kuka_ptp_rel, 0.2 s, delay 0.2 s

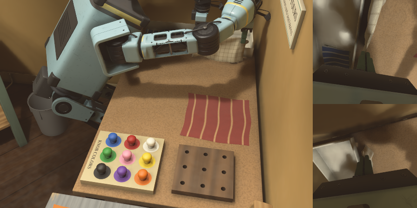R joints 135 26 -86 62 94 -101 63, 654 -212 914, 0 1 -100, -44 -90 -1, 2. L joints 139 -8 -84 71 102 -97 54, 481 -122 922, 0 -1 -100, -45 -89 1, 2. Torso joints 267. Base. Camera -81 -1371 1730, 20 71 -67, 96 -28 -1

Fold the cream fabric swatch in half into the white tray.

R: PTP_REL {A1 0.05, A2 0.13, A3 0.03, A4 0.31, A5 0.03, A6 -0.02, A7 0.18}
R: GRIP(4.8)
L: PTP_REL {A1 0.05, A2 0.06, A3 0.04, A4 0.22, A5 0.02, A6 0.00, A7 0.17}
L: GRIP(0.0)
SET_base({forward 4.5, left 8.0, turn_left 0.00})
